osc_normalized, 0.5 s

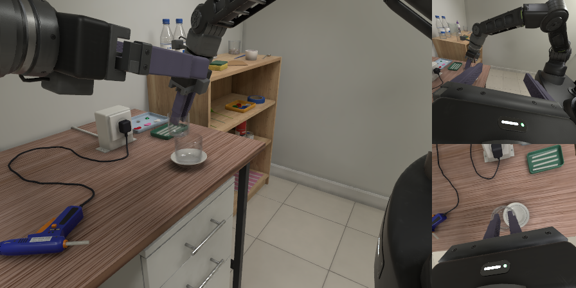R 697 -141 157, 36 3 -93, 7 -100 -1, 22. L 466 156 366, -3 -97 -23, -100 5 -5, 110. Camera 199 436 424, 50 -76 -41, -83 -55 2

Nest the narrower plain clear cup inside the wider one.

[0.000, -0.074, -0.004, -0.005, 0.012, -0.043, 0.57, 0.000, 0.000, 0.000, 0.000, 0.000, 0.000, -1.00]
